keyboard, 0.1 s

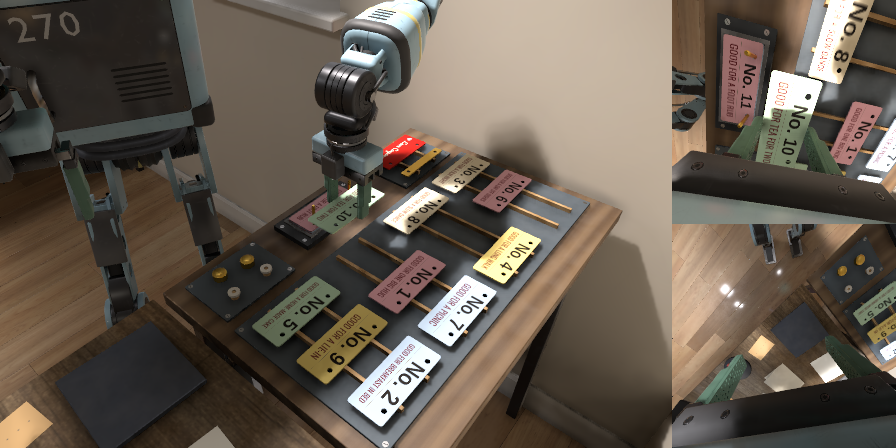R -358 373 460, 0 100 0, 95 0 32, 110. L 11 543 702, 1 100 0, 75 0 -66, 57. Base. Camera 627, -1 64 77, 100 2 0

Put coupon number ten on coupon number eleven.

L> a11 w19 x6
